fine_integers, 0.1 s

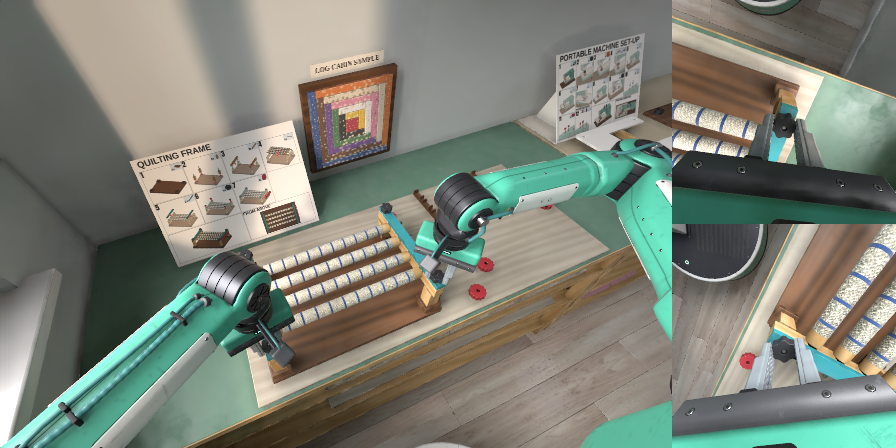R 434 -258 150, 0 1 -100, 94 34 0, 25. L 555 82 149, 0 0 -100, 20 98 0, 25. Base. Camera 296 112 709, 52 -42 -75, -67 -74 -5
43361,-25754,15011,-17985,-25718,-101,2521,55492,8174,14946,3086,31237,19,2524,0,0,0

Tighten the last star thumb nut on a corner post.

43384,-25761,15013,-18537,-25309,-104,0,55455,8215,14959,3321,31209,97,48,-2,-1,2
